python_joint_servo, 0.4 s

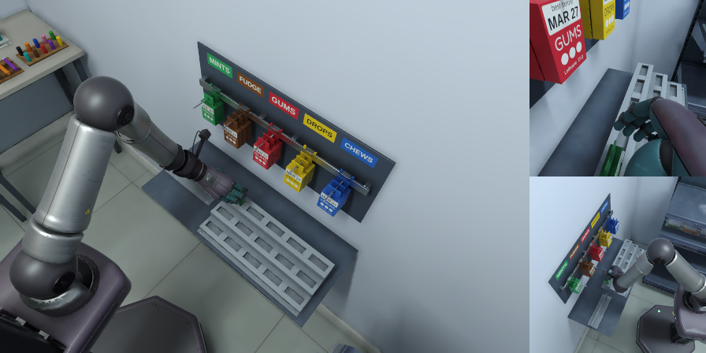R joints 7 48 5 110 86 -46 16, 546 -161 173, 53 -14 -84, -26 -96 0, 67, tips 15 6 124, 21 88 126, 4 88 126, -13 88 122, -28 90 109. Torso joints 792. Base. Camera 6 -471 1144, 52 20 -83, 42 -91 4
arm.servo_j([0.122, 0.836, 0.089, 1.915, 1.509, -0.806, 0.283])
arm.gripper.move(0.067)
arm.move_thumb(0.015, 0.006, 0.124)
arm.move_index(0.021, 0.088, 0.126)
arm.move_middle(0.004, 0.088, 0.126)
arm.move_ring(-0.013, 0.088, 0.122)
arm.move_little(-0.028, 0.090, 0.109)
torso.move(0.792)
base.move(0.000, 0.000, 0.000)

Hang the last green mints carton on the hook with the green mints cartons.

arm.servo_j([0.114, 0.901, 0.081, 1.885, 1.474, -0.805, 0.332])
arm.move_index(0.021, 0.087, 0.126)
arm.move_middle(0.004, 0.089, 0.126)
arm.move_ring(-0.012, 0.088, 0.122)
